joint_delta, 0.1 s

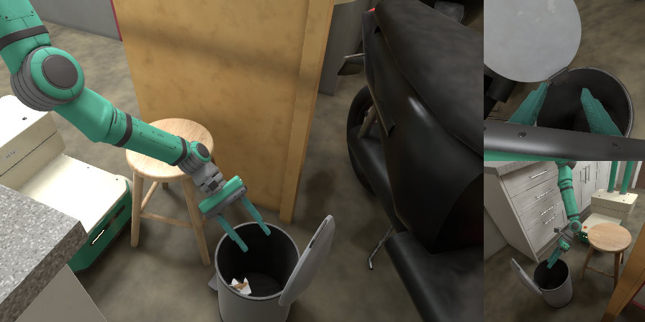R joints 30 39 -116 51 -24 -49 -21, 700 18 436, 77 -22 -59, -56 -67 -48, 65. Camera 886 -477 1279, -29 63 -72, 90 43 1

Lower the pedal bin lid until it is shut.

R550524509578532491507503
